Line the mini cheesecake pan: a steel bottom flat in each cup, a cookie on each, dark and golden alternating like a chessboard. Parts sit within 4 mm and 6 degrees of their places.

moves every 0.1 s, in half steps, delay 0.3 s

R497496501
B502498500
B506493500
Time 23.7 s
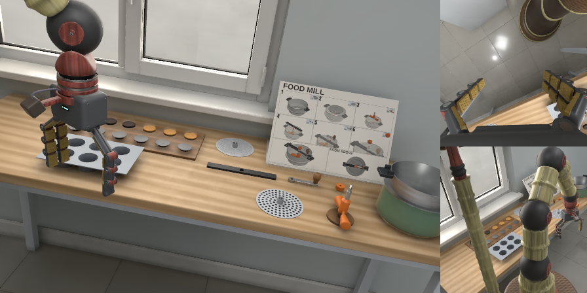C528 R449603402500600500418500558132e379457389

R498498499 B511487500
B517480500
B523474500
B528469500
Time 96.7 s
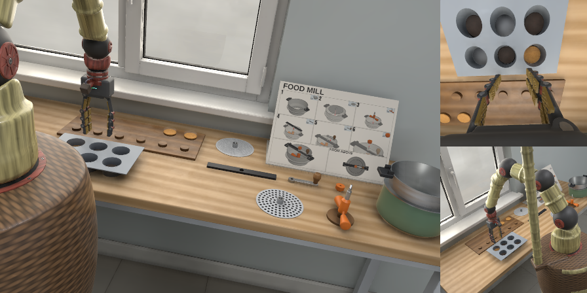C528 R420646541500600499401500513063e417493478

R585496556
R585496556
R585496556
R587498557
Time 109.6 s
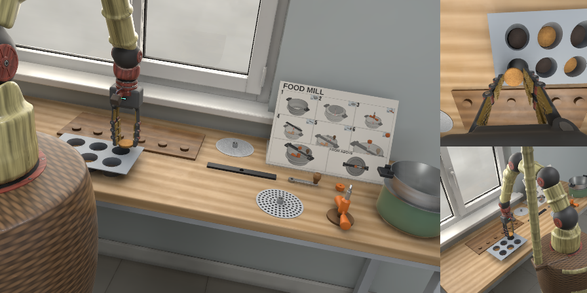C528 R442647527501600501401501513048e430489471

hold
R499498497
hold
hold
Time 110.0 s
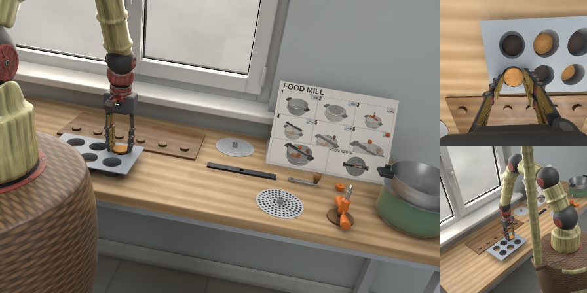C528 R439651524500600500401500513048e429491472

hold
R501498498500500500532
hold
hold
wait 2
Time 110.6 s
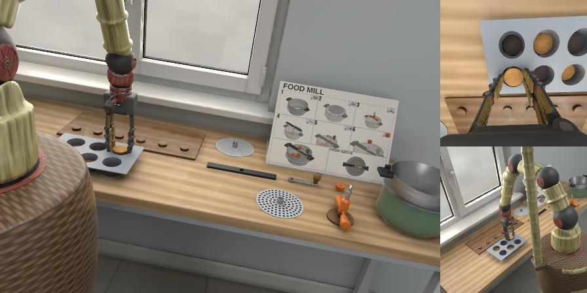C528 R439651524500600500401500513048e429491472

hold
hold
hold
hold
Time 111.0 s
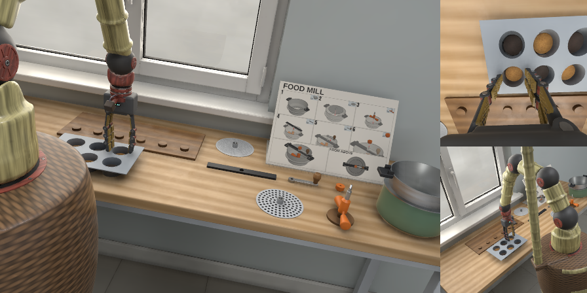C528 R439651524500600500401500513060e429491472

hold
R499488497
R499476497
R497460498
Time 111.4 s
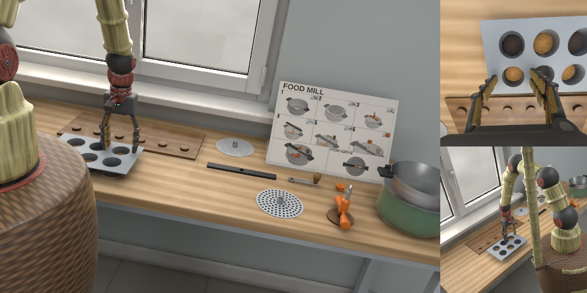C528 R439651524500600500401500513080e429491472

R492442497
R481426496
R463414497
R449416496
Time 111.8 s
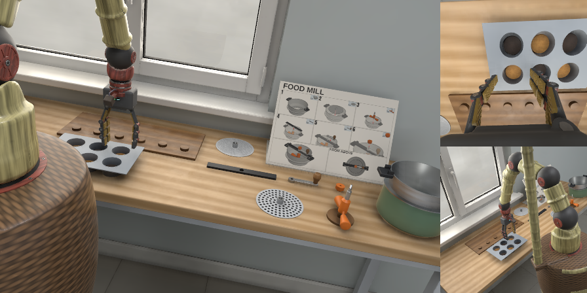C528 R438643524500600500401500513080e428485469

R442428496
R445448496
R455464498
R470476498
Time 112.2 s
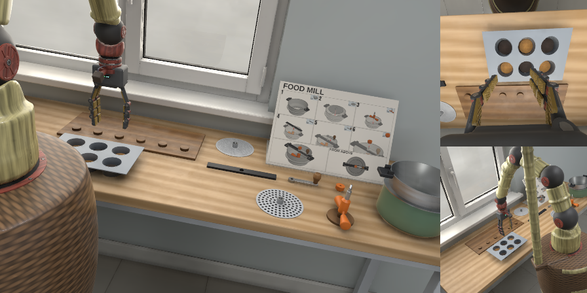C528 R428627524501600501401501513080e421474460

R481484496
R492492494
hold
R499496497
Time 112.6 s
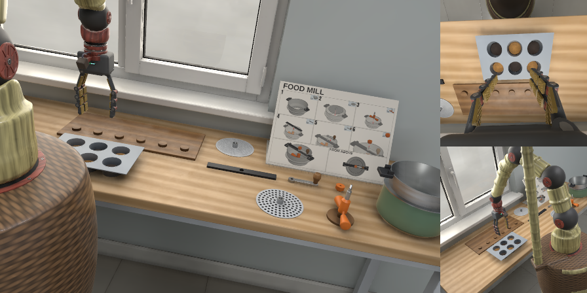C528 R421621524501600500401501513080e417470457

hold
hold
hold
hold
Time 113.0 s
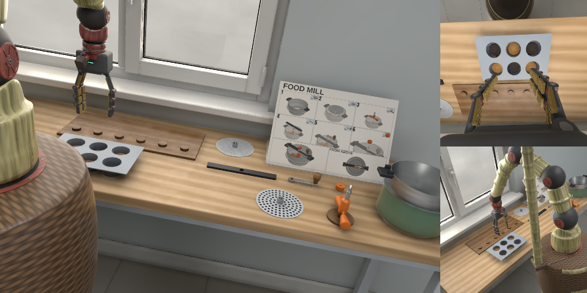C528 R420621524500600500401500513080e417470457

hold
hold
hold
hold
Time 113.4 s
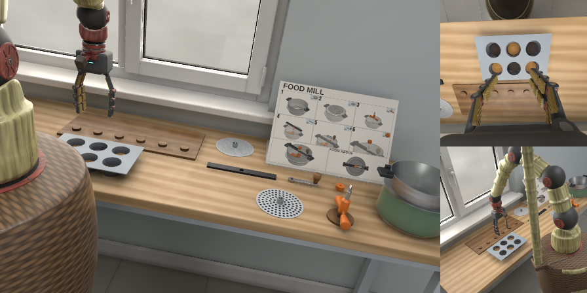C528 R420621524500600500401500513080e417470457

done
